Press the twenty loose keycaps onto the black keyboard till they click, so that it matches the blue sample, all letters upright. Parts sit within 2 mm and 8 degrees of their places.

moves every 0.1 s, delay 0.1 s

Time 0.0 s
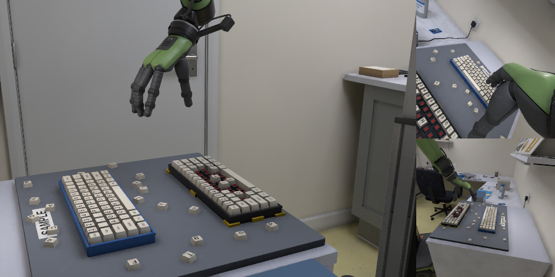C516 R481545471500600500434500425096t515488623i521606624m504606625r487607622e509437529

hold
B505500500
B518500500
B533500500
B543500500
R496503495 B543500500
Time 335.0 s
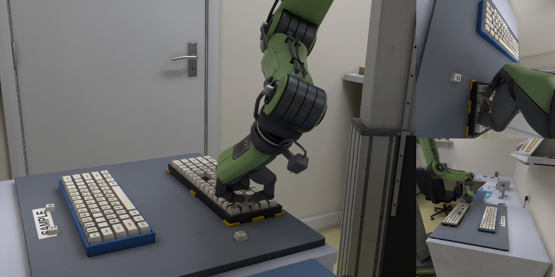C516 R519578431525586543404516525005t518531606i518558608m507544568r490542561e539511475

R493497509494510510500
R493497510493512511500
R494498510493513511500
R494498510492513511500
R494498511492513511500
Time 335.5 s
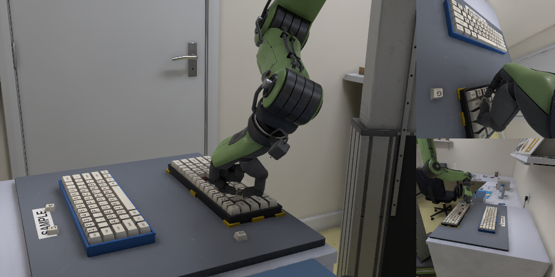C516 R515577436515595527410502544005t518531606i518558608m507544568r490542561e537509482

R494499512492512510500
R494500512492513510500
R495500512492513510500
R495500512492513510500
R496501513492513510500
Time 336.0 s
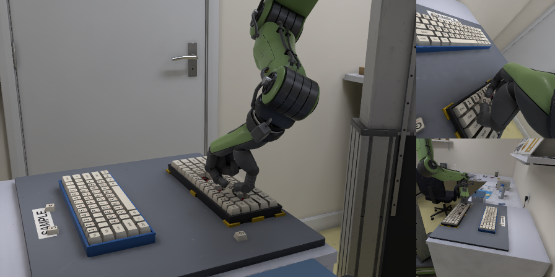C516 R511577442500600508426494567005t518531606i518558608m507544568r490542561e535506490

R496501513492514510500
R496502513491514509500
R496502513491513509500
R497502513492513509500
R497503512492513508500
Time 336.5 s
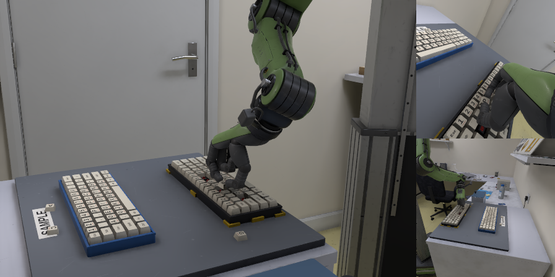C516 R508578448485599495444496583005t518531606i518558608m507544568r490542561e535503496

R498503511494511506500
R499502508495508505500
hold
R500500501499501501500
hold
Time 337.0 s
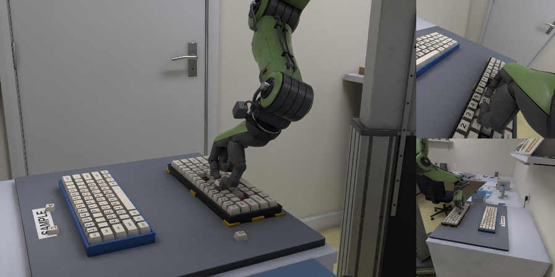C516 R507579451476597490455499589005t518531606i518558608m507544568r490542561e535502498

hold
R500503500
R501505500500500499500
R501506500
R500504500
R500502500499500500500
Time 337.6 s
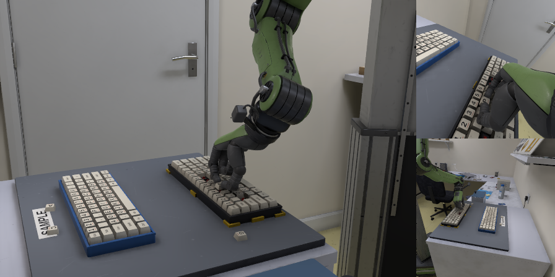C516 R507581451478597490455499589005t518531606i518558608m507544568r490542561e536503498

R501501500
R501500500500500500500
hold
R500500500
hold
R501500501t500502499i500498500
hold
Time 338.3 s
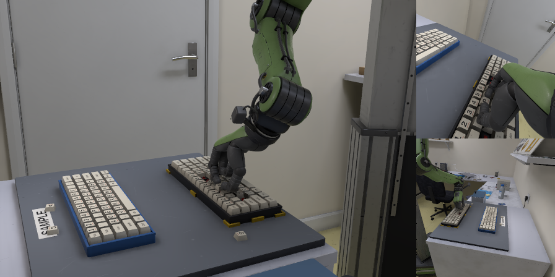C516 R507582451478597489455500589005t518531606i518558608m507544568r490542561e536503498

hold
hold
hold
R500501500
hold
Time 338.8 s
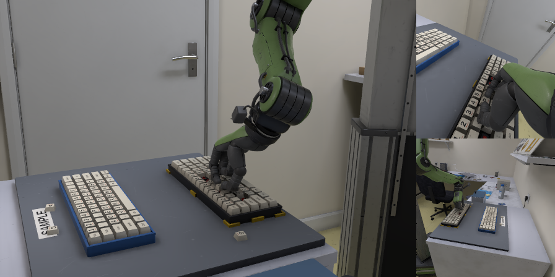C516 R508582451478597489455500589005t518532606i518559609m507544568r490542561e536503498

R500501500500500500500
hold
hold
hold
Rt500500499i500499500
Rt500499500i500501500
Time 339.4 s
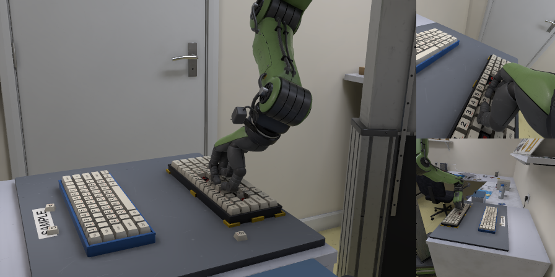C516 R508582451478597489455500589005t518531606i518559609m507544568r490542561e536503498

Rt500498500i500502500
Rt500496500i500504500
Rt500495500i499506500
Ri499509500m500500503r500499502
Rt500499500i499508499m500500504r500499504
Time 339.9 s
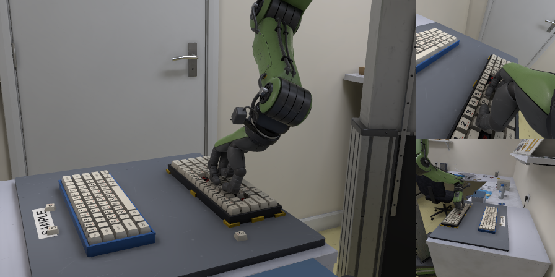C516 R508582451478597489455500589013t518526606i518565608m507544569r490541561e536503498

Ri499506499m500500504r500499504
Rm499500503r500500503
Ri500499500
Rt499501501i500497501m500500501
hold
R501499499499500500500
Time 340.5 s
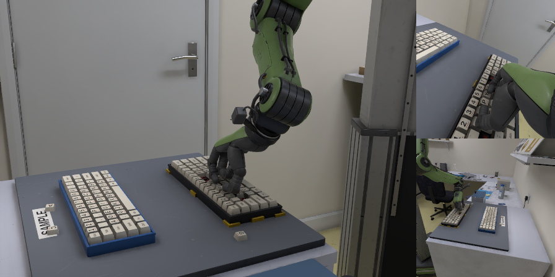C516 R508582451478597489455500589015t518526606i517568608m506544574r490541565e536503498

R502497496496498500500
R504494493492495499500
R506494489489494499500
R507496488489495498500
R505500492493497499500
